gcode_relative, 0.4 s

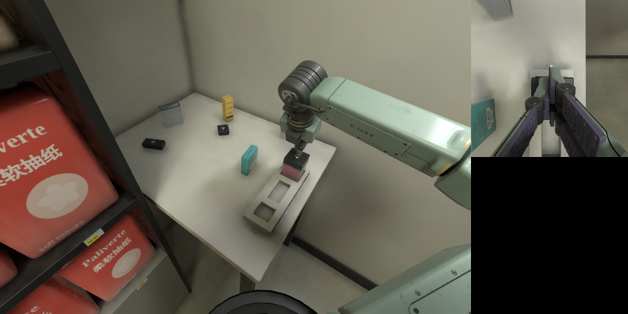R 728 -6 118, 39 -13 -91, -31 -95 0, 0. Base. Head 18 45. Camera 233 25 531, 68 22 -70, 31 -95 0

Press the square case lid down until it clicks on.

G91 G1 X0.1 Y-0.2 Z-10.7
